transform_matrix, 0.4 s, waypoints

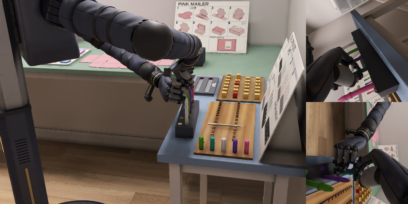R 468 -226 128, 49 6 -87, -13 99 -1, 0, tips 11 41 123, 24 55 124, 6 54 125, -10 41 58, -21 40 52. L 469 -222 68, 70 -67 -26, 69 72 0, 0, tips 16 -36 124, 16 -55 125, 7 -45 63, -10 -43 56, -22 -42 51. Base. Camera -205 -1308 615, 40 83 -39, 89 -45 -5
right matrix: -0.863 -0.135 0.486 0.468 -0.122 0.991 0.058 -0.226 -0.490 -0.009 -0.872 0.128; gripper: 0.000; thumb: 0.011 0.041 0.123; index: 0.024 0.055 0.124; middle: 0.006 0.054 0.125; ring: -0.010 0.041 0.058; little: -0.021 0.040 0.052
left matrix: -0.183 0.691 0.700 0.469 0.180 0.723 -0.667 -0.222 -0.966 0.004 -0.257 0.068; gripper: 0.000; thumb: 0.016 -0.036 0.124; index: 0.016 -0.055 0.125; middle: 0.007 -0.045 0.063; ring: -0.010 -0.043 0.056; little: -0.022 -0.042 0.051
base: 0.000 0.000 0.000

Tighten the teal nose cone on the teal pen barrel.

right matrix: -0.839 0.264 0.475 0.468 0.226 0.965 -0.136 -0.224 -0.494 -0.007 -0.869 0.128; gripper: 0.001; thumb: 0.018 0.059 0.116; index: 0.022 0.047 0.121; middle: 0.006 0.045 0.120; ring: -0.010 0.042 0.056; little: -0.021 0.041 0.051
left matrix: -0.184 0.690 0.700 0.469 0.180 0.724 -0.666 -0.223 -0.966 0.004 -0.258 0.067; thumb: 0.022 -0.070 0.106; index: 0.024 -0.021 0.106; little: -0.022 -0.041 0.051
